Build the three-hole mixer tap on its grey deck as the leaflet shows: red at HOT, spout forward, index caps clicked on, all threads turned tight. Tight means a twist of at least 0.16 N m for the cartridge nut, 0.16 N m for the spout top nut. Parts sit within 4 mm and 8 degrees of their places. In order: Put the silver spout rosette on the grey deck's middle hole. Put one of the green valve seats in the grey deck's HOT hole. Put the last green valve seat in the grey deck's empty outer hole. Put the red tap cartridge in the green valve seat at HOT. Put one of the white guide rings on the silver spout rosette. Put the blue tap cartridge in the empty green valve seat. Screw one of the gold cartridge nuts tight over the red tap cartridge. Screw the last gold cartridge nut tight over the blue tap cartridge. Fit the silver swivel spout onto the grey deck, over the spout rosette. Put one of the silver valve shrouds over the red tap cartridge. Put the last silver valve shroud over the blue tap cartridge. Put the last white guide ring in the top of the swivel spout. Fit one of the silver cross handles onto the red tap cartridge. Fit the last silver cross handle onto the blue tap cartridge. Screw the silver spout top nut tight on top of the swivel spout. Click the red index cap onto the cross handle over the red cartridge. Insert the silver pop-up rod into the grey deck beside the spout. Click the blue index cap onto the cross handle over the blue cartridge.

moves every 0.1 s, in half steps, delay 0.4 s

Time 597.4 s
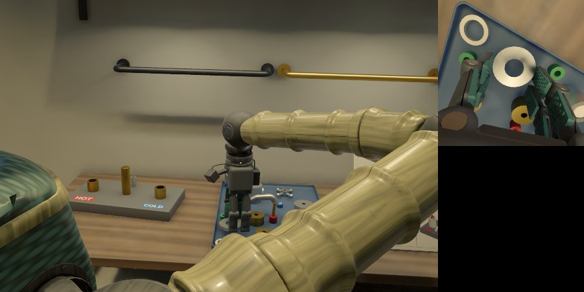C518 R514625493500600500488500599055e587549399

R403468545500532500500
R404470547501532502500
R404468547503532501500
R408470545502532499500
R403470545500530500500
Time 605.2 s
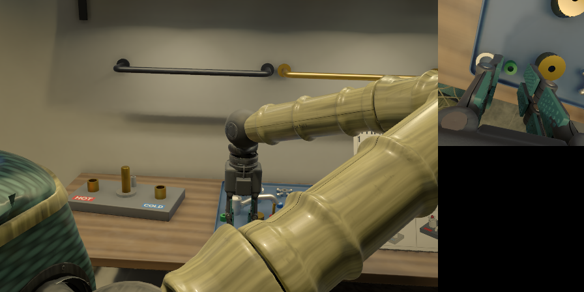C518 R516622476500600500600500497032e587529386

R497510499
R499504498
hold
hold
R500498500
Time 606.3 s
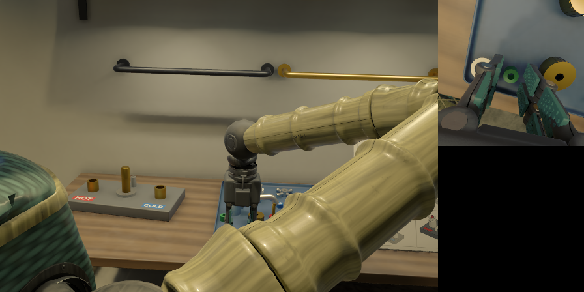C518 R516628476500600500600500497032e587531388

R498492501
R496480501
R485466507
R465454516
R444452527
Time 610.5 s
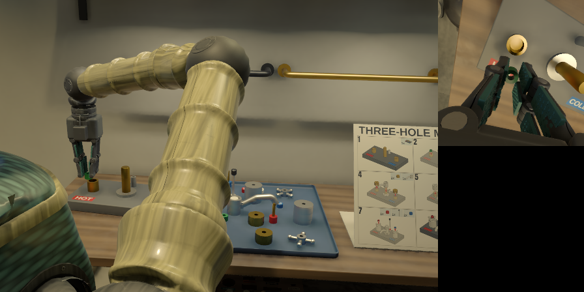C518 R415609528500600500600500497017e500530447

R501514508
R501512502
R500510500
R500508500
hold
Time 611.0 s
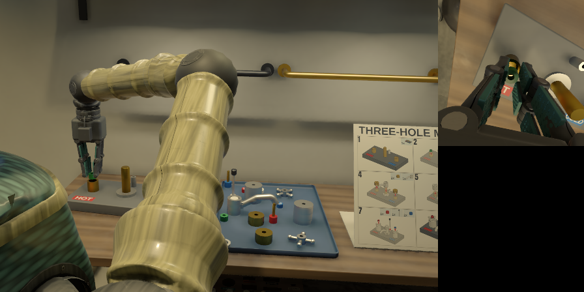C518 R415613537500600500600500497017e495536450

hold
R498504501
R494504502
hold
R496504499
R499502496
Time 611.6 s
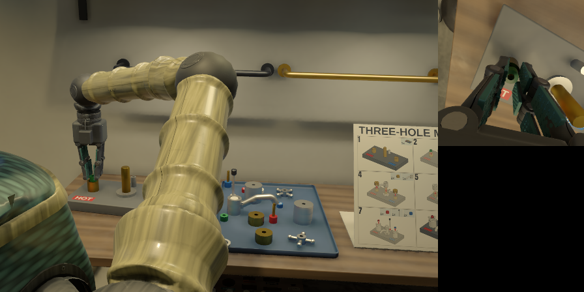C518 R415614537500600500600500497017e495537450

R501498496
hold
R502498499
hold
R503500501
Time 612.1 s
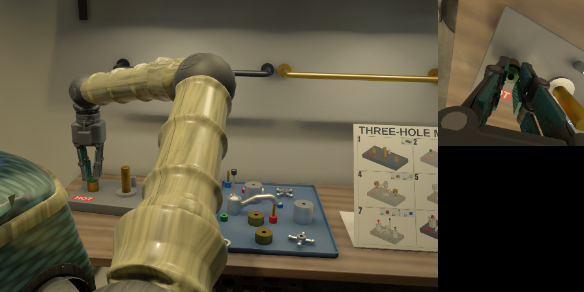C518 R414615537500600500600500497017e495537450

R503500501
R501500502
R499500503
hold
hold
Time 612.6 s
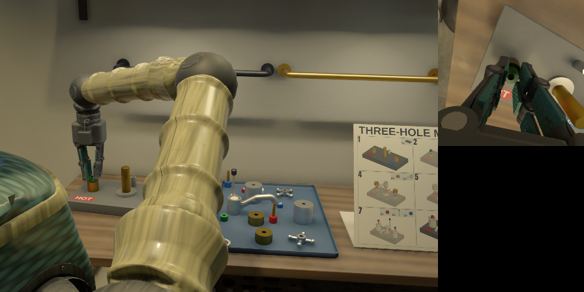C518 R414615537500600500600500497017e495537450

R499502498
hold
hold
hold
hold
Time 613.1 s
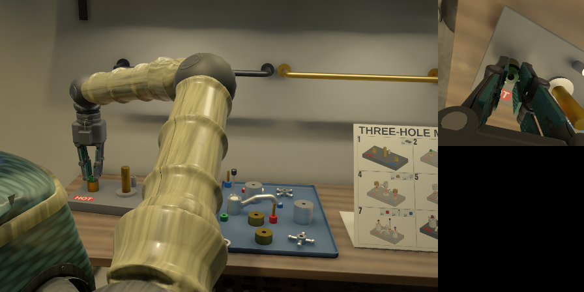C518 R414615537500600500600500497017e495537451

hold
R497498499
hold
hold
R500500500
hold
hold
R500504500
R502508499500500500511
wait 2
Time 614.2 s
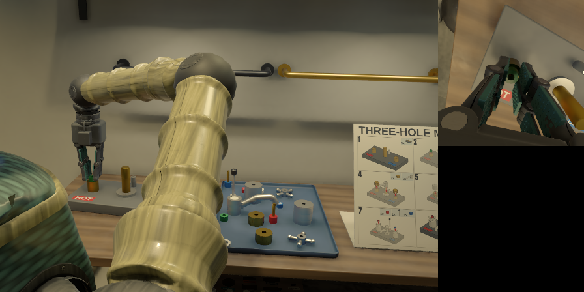C518 R414615537500600500600500497017e495537450

R499500498
R499498498
R500488500
R504472499
R515452495500494500500
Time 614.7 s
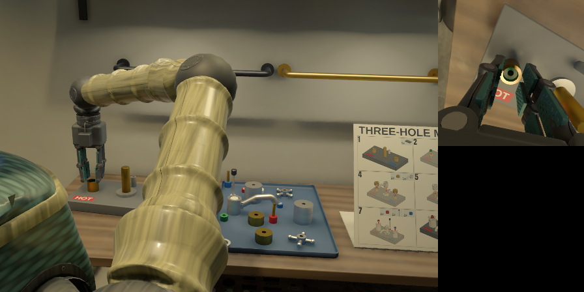C518 R414616537500600500600500497028e495537451

R530440490500488500500
R552446485500482500500
R569458479500476500500
R582472475500470500500
R589486470498468501500
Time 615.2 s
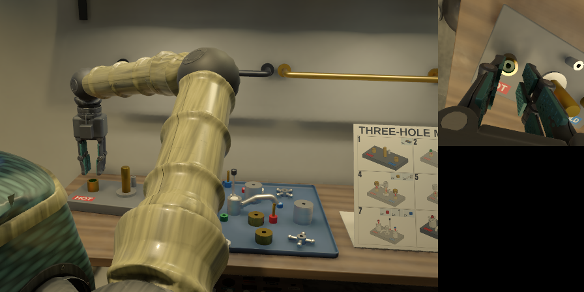C518 R416609536500600500600500500028e496535449

R595496468498466501500
R597502470500464500500
R603508468499464498500
R603512466497464499500
R603514468498464501500
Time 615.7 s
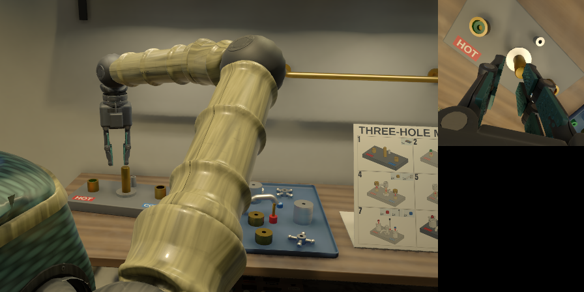C518 R437601529500600500597500526028e516528443

R603514468498464501500
R603512468499462498500
R601512467499462498500
R601512467499464498500
R605514467498464501500
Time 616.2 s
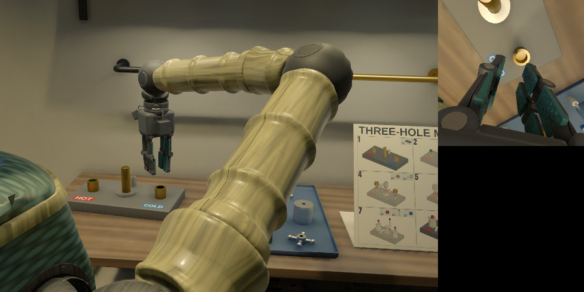C518 R465603521499600501582500557028e542530432

R605514467498464501500
R599516469499464498500
R584528472499468498500
R566540478500476500500
R540540489500486500500
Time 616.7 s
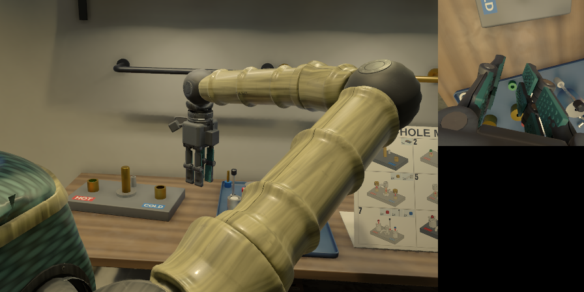C518 R494607511499600500557500582028e564535419

R517530494499494498500
R501516497
hold
hold
hold
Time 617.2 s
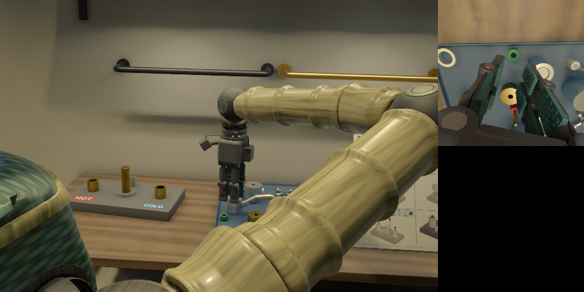C518 R512616506499600500537500593028e578542407

hold
R496498501
R498504501
R500512500
R500526500
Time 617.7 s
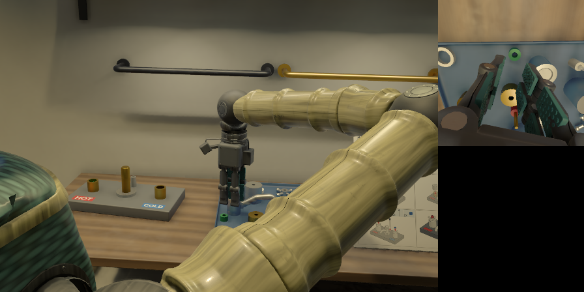C518 R512617505500600500537500593028e579542407

R500538500
R498542501
R499536498
R501526497
R502516499
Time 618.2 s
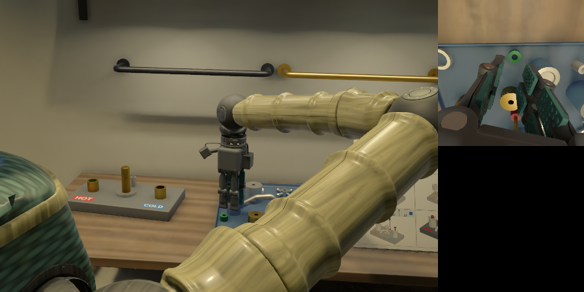C518 R512621506500600500537500593028e579544408

R500508500
hold
hold
hold
R498500501500500500472
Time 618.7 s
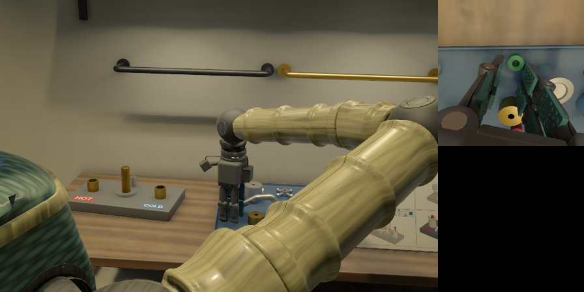C518 R512629505500600500537500593028e579547409

hold
hold
hold
R500492500
R500480500
R498460501e501490496
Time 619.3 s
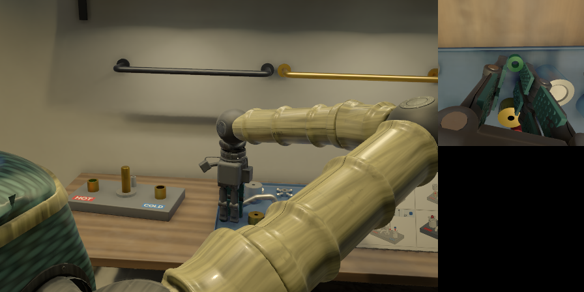C518 R512629506500600500537500593020e579547409

R492440503
R484428508
R468424513
R452436520
R434452530
